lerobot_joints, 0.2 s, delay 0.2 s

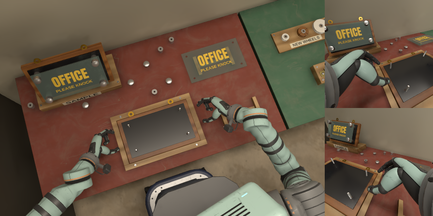R joints 9 24 -8 134 64 -90 71, 408 -125 102, 0 64 -77, 100 0 0, 31, tips 13 9 104, 13 69 105, 5 36 62. L joints 32 87 -51 132 40 -27 104, 410 201 103, 0 -64 -77, -100 0 0, 31, tips 13 -9 104, 12 -70 105, 5 -36 62. Torso joints 226. Base. Camera 235 101 1163, 21 -9 -97, -32 -95 2
{"right_j1.pos": 8.6, "right_j2.pos": 23.5, "right_j3.pos": -7.7, "right_j4.pos": 133.6, "right_j5.pos": 64.4, "right_j6.pos": -89.5, "right_j7.pos": 71.4, "right_grip.pos": 38, "right_thumb_x.pos": 12.9, "right_thumb_y.pos": 9.3, "right_thumb_z.pos": 104.1, "right_index_x.pos": 12.7, "right_index_y.pos": 69.4, "right_index_z.pos": 105.2, "right_middle_x.pos": 5.0, "right_middle_y.pos": 36.4, "right_middle_z.pos": 62.3, "left_j1.pos": 32.0, "left_j2.pos": 86.8, "left_j3.pos": -51.3, "left_j4.pos": 132.1, "left_j5.pos": 40.0, "left_j6.pos": -26.6, "left_j7.pos": 104.3, "left_grip.pos": 39, "left_thumb_x.pos": 12.7, "left_thumb_y.pos": -9.4, "left_thumb_z.pos": 104.4, "left_index_x.pos": 12.5, "left_index_y.pos": -69.7, "left_index_z.pos": 105.3, "left_middle_x.pos": 5.3, "left_middle_y.pos": -36.4, "left_middle_z.pos": 62.2, "t1.pos": 226.5, "forward.pos": 0.0, "left.pos": 0.0, "turn_left.pos": 0.0}

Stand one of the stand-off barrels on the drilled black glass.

{"right_j1.pos": 10.3, "right_j2.pos": 22.7, "right_j3.pos": -7.9, "right_j4.pos": 131.4, "right_j5.pos": 62.9, "right_j6.pos": -89.0, "right_j7.pos": 71.9, "right_grip.pos": 37, "right_thumb_x.pos": 12.8, "right_thumb_y.pos": 9.9, "right_thumb_z.pos": 104.1, "right_index_x.pos": 12.7, "right_index_y.pos": 68.4, "right_index_z.pos": 105.2, "right_middle_x.pos": 5.0, "right_middle_y.pos": 36.4, "right_middle_z.pos": 62.2, "left_j1.pos": 32.1, "left_j2.pos": 86.8, "left_j3.pos": -51.3, "left_j4.pos": 132.1, "left_j5.pos": 40.1, "left_j6.pos": -26.6, "left_j7.pos": 104.2, "left_grip.pos": 39, "left_thumb_x.pos": 13.2, "left_thumb_y.pos": -9.3, "left_thumb_z.pos": 104.4, "left_index_x.pos": 12.6, "left_index_y.pos": -69.3, "left_index_z.pos": 105.3, "left_middle_x.pos": 5.3, "left_middle_y.pos": -36.4, "left_middle_z.pos": 62.1, "t1.pos": 226.5, "forward.pos": 0.0, "left.pos": 0.0, "turn_left.pos": 0.0}
